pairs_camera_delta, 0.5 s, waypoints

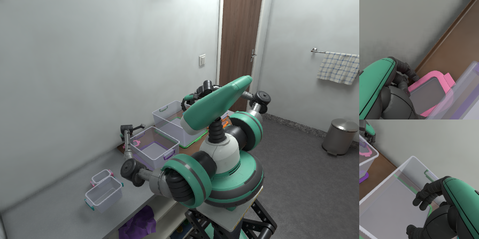R 54 -59 1252, -5 80 60, -82 -38 43, 33, tips 15 22 124, 24 71 125, 7 71 125, -10 40 66, -21 39 60. L -335 168 1351, 6 84 54, 44 46 -77, 46, tips 15 -5 125, 15 -88 126, 6 -44 67, -9 -40 59, -21 -40 53. Base. Camera 866, -6 -84 -54

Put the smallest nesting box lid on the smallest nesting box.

R: position x=+0 y=+0 z=+0 thumb thumb_x=+0 thumb_y=+0 thumb_z=+0 index index_x=+0 index_y=+0 index_z=+0 ring ring_x=+0 ring_y=+0 ring_z=+0 little little_x=+0 little_y=+0 little_z=+0 | L: position x=-2 y=-27 z=-17 grip=-15 thumb thumb_x=+0 thumb_y=-11 thumb_z=+0 index index_x=+1 index_y=+11 index_z=+0 middle middle_x=+0 middle_y=-1 middle_z=-4 ring ring_x=-1 ring_y=-1 ring_z=-2 little little_x=+0 little_y=-1 little_z=-1 | base forward=+0 left=+0 turn_left=+0.0
